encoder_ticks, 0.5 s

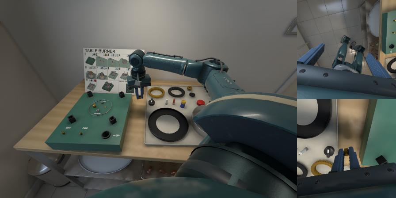R joints 78 58 -76 93 84 -94 -120, 488 -333 952, 1 0 -100, 44 90 0, 14. L joints 155 57 -116 116 -48 104 -104, 309 251 1210, 0 0 -100, 34 -94 0, 110. Torso joints 397. Base. Head -41 40. Camera 94 -56 1334, 58 -50 -64, -65 -76 0
2939,2712,1183,3107,3001,980,680,14,3815,2700,725,3367,1507,3228,860,110,397,0,0,2048,1583,2502

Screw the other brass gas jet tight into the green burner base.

2989,2444,1154,2945,2983,962,363,8,3816,2700,726,3365,1508,3230,859,110,396,0,0,2048,1583,2502
